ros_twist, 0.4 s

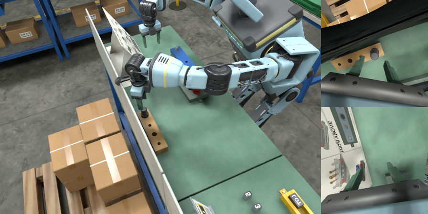R 499 -302 973, -1 0 -100, -99 -11 1, 70. L 657 128 978, 0 0 -100, -46 -89 0, 55. Base. Camera 744 922 1811, -14 -66 -74, -96 28 -7

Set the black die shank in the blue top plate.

right_twist: {linear: {x: 0.000, y: 0.000, z: 0.000}, angular: {x: 0.00, y: 0.00, z: 0.00}}
right_gripper: {position: 0.070}
left_twist: {linear: {x: 0.000, y: -0.001, z: -0.074}, angular: {x: 0.00, y: 0.00, z: 0.00}}
left_gripper: {position: 0.047}
cmd_vel: {linear: {x: 0.000, y: 0.000}, angular: {z: 0.000}}
